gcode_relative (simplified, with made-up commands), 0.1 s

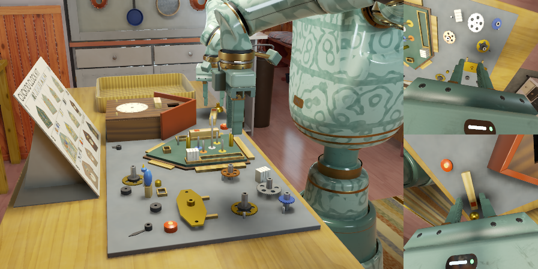R 324 -251 73, 1 0 -100, 95 -30 1, 39. L 405 251 179, 1 0 -100, 2 100 0, 29. Base. Camera 641 1027 475, -20 -91 -36, -98 21 -1

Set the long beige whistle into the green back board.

T1 G91 G1 X-0.2 Y-0.3 Z-4.1
